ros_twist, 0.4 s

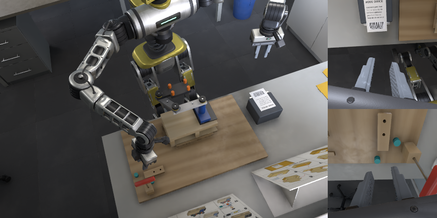R 514 -370 149, 3 -27 -96, 100 8 1, 32. L 406 269 303, 0 -1 -100, -45 -89 1, 28. Base. Camera 914 -377 1109, -51 18 -84, 48 87 -10

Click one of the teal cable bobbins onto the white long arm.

right_twist: {linear: {x: 0.054, y: 0.004, z: -0.083}, angular: {x: -0.12, y: -0.06, z: 1.90}}
right_gripper: {position: 0.032}
left_twist: {linear: {x: 0.051, y: 0.186, z: -0.004}, angular: {x: 0.00, y: 0.00, z: 0.57}}
left_gripper: {position: 0.028}
cmd_vel: {linear: {x: 0.000, y: 0.000}, angular: {z: 0.000}}
